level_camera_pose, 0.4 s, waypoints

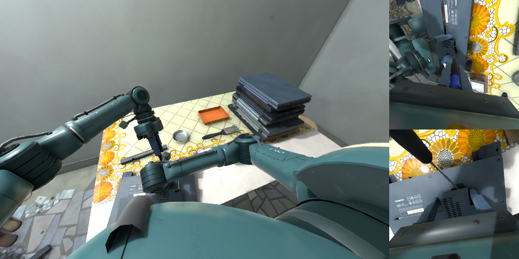R -112 536 211, -2 97 26, 100 0 9, 75. L -137 414 300, 28 84 -47, 16 44 88, 17. Base. Head -20 45. Camera 573, 0 71 71, 100 0 0
R472634303498597526600500509075 L466604325528584453516544588017 B500500500 E500500

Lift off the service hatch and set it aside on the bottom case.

R472633303499596529600498509075 L466604325528584453516544588000
